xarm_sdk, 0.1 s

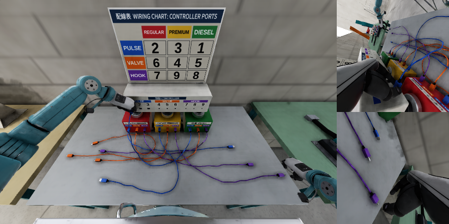R 290 -592 65, 3 -42 -90, 100 8 0, 15, tips 15 26 124, 15 69 125, 7 43 74. L 535 196 244, 41 2 -91, 10 99 7, 2, tips 17 -35 124, 16 -59 125, 7 -45 63. Base. Head 0 46. Camera 118 0 664, 70 0 -72, 0 -100 0
right.set_servo_cartesian([290.2, -592.2, 65.4, 180.0, 25.2, 94.3])
right.set_gripper_position(134)
right.move_thumb(15.2, 25.9, 124.4)
right.move_index(14.9, 68.6, 125.3)
right.move_middle(6.6, 43.5, 74.0)
left.set_servo_cartesian([535.4, 195.9, 244.0, 175.4, 24.1, 172.4])
left.set_gripper_position(14)
left.move_thumb(17.1, -35.5, 123.9)
left.move_index(15.6, -59.4, 124.7)
left.move_middle(6.5, -44.7, 62.6)
base.move(0.0, 0.0, 0.0)
head.move(0.0, 46.0)

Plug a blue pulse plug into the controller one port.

right.set_servo_cartesian([290.6, -592.3, 65.3, 180.0, 25.2, 94.3])
right.set_gripper_position(136)
right.move_thumb(15.6, 25.5, 124.5)
right.move_index(14.8, 68.1, 125.2)
right.move_middle(6.5, 43.7, 73.4)
left.set_servo_cartesian([541.1, 196.6, 244.1, 175.4, 24.4, 169.3])
left.set_gripper_position(0)
left.move_thumb(18.1, -61.8, 112.5)
left.move_index(20.7, -32.4, 112.7)
left.move_middle(6.5, -44.8, 62.7)
